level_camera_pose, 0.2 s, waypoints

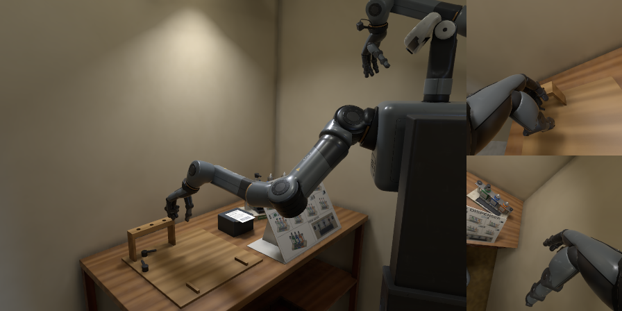R 540 -38 1251, 36 92 -18, -11 23 97, 96, tips 17 -13 122, 29 106 123, 6 107 125, -18 107 121. L -202 500 1141, 1 100 1, 91 0 -42, 37, tips 17 -20 124, 26 -74 125, 6 -74 125, -13 -40 67. Base. Camera 653, 0 23 97, 100 1 0
R635490563536592482489523597096t500500500i500500500m500500500r500500500 L450625535501600501591500458037t500500500i500500500m500500500r500500500 B500500500

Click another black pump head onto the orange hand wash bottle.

L444628528500600500596500473037r500500499
